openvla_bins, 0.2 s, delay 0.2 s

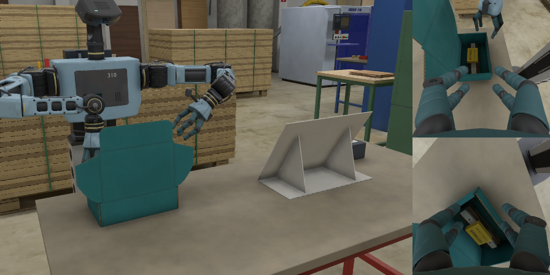R -360 111 1282, 2 98 19, 9 -19 98, 70, tips 19 -43 131, 19 43 131, -19 43 131, -19 -42 131. L -90 -22 1346, -68 72 -13, -42 -24 88, 43, tips 19 30 131, 19 -30 131, -19 -30 131, -19 29 131. Base. Camera 1388, 0 -96 -28

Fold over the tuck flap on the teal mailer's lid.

134 129 132 125 97 120 160 128 128 128 128 128 128 128 128 128 128 128 128 133 126 95 115 120 154 98 128 128 128 128 128 128 128 128 128 128 128 128 128 128 128
